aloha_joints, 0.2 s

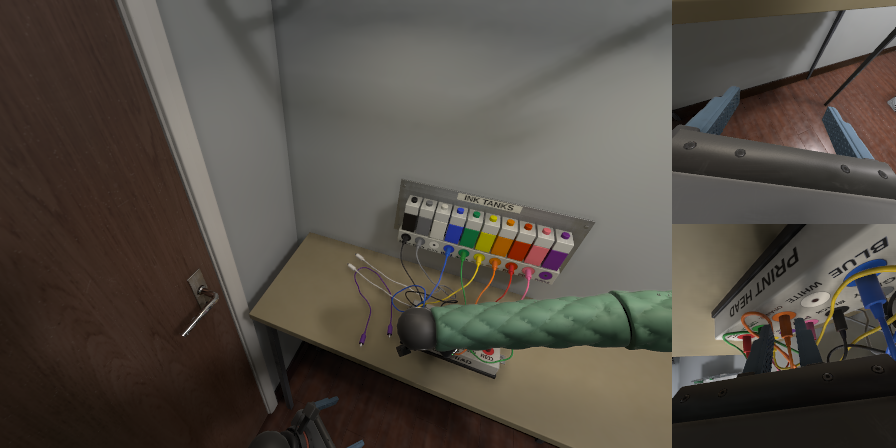R joints 64 46 -107 120 26 -105 -40, 594 -272 925, 39 -58 -72, 83 56 -1, 26. L joints -23 22 -29 119 -140 34 -39, 417 -6 813, 48 -72 -50, -83 -56 0, 100. Torso joints 904. Base. Camera 143 2 1673, 76 3 -65, 4 -100 0
[-0.396, 0.386, -0.512, 2.071, -2.447, 0.592, -0.686, 0.91, 1.109, 0.803, -1.863, 2.096, 0.457, -1.832, -0.694, 0.24, 0.904, 0.000, 0.000, 0.000]

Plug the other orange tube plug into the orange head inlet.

[-0.396, 0.386, -0.512, 2.070, -2.446, 0.592, -0.687, 0.91, 1.120, 0.798, -1.843, 2.126, 0.484, -1.874, -0.688, 0.24, 0.904, 0.000, 0.000, 0.000]
